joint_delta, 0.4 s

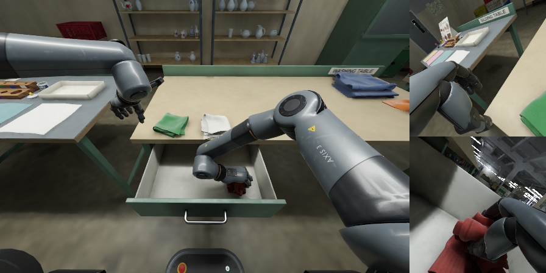R joints 94 23 -122 87 -91 102 -6, 429 -167 661, 5 -41 -91, -6 -91 41, 14, tips 17 31 124, 25 62 125, 6 61 125, -13 55 121. L joints 120 76 -112 107 -108 86 -69, 565 275 917, 15 8 -99, -50 -85 -14, 54, tips 17 -12 123, 27 -82 124, 6 -82 125, -16 -82 121. Torso joints 481. Base. Head 0 45. Camera 131 0 1238, 71 0 -71, 0 -100 0

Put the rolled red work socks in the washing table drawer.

R507537516533496462499559t499466501i503534501m500536501r496540502 L500500500500500500500501t500500500i500500500m500500500r500500500 B500500500
